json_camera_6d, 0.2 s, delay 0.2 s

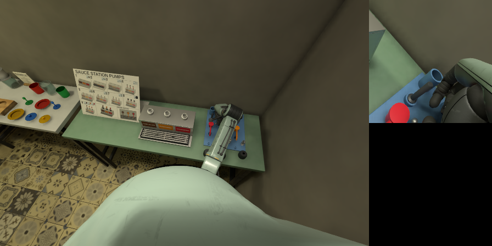R 210 -21 963, 6 55 83, -7 -83 55, 7, tips 22 38 129, 24 75 131, 8 52 89, -13 48 79. Base. Head -8 56. Camera 845, 0 -56 -83
{"arm": {"position": [0.210, -0.021, 0.963], "rotation": [-0.996, 0.090, 0.012, -0.068, -0.832, 0.550], "gripper": 0.007, "thumb": [0.022, 0.038, 0.129], "index": [0.024, 0.075, 0.131], "middle": [0.008, 0.052, 0.089], "ring": [-0.013, 0.048, 0.079]}, "base": [0.000, 0.000, 0.000], "head": [-0.141, 0.977]}

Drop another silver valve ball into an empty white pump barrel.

{"arm": {"position": [0.210, 0.005, 1.000], "rotation": [-0.995, 0.094, 0.019, -0.068, -0.832, 0.551], "gripper": 0.007, "thumb": [0.022, 0.038, 0.129], "index": [0.024, 0.075, 0.131], "middle": [0.008, 0.052, 0.089], "ring": [-0.013, 0.048, 0.079]}, "base": [0.000, 0.000, 0.000], "head": [-0.141, 0.977]}
